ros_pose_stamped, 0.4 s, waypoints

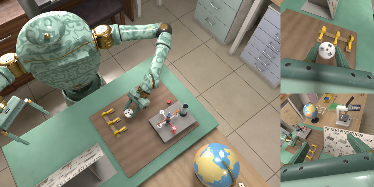R 567 -115 437, 57 58 -57, 71 -70 0, 110. L 493 232 94, 29 -72 -63, -93 -37 0, 45. Camera 952 169 1201, -44 13 -89, 35 94 -4
right_pose: {position: {x: 0.5673, y: -0.1150, z: 0.4373}, orientation: {x: -0.818, y: -0.343, z: -0.425, w: 0.179}}
right_gripper: {position: 0.1100}
left_pose: {position: {x: 0.4926, y: 0.2322, z: 0.0944}, orientation: {x: 0.748, y: -0.507, z: 0.355, w: 0.239}}
left_gripper: {position: 0.0447}

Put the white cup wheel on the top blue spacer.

right_pose: {position: {x: 0.5670, y: -0.1151, z: 0.4374}, orientation: {x: -0.819, y: -0.342, z: -0.425, w: 0.179}}
left_pose: {position: {x: 0.5182, y: 0.2659, z: 0.1783}, orientation: {x: 0.840, y: -0.333, z: 0.398, w: 0.159}}
left_gripper: {position: 0.0358}
